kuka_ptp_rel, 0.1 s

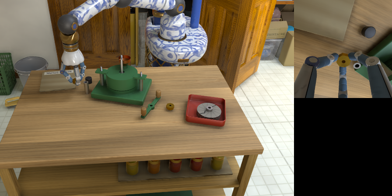R joints 62 68 42 41 -39 81 -118, 479 -484 67, 0 0 -100, 15 99 0, 26, tips 0 -20 146, 19 11 146, -18 10 146. Torso joints 522. Base. Camera 1572 -287 761, -80 8 -59, 9 100 2

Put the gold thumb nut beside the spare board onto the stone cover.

PTP_REL {A1 0.50, A2 -2.79, A3 1.37, A4 1.56, A5 0.12, A6 1.73, A7 -6.43}
GRIP(11.1)
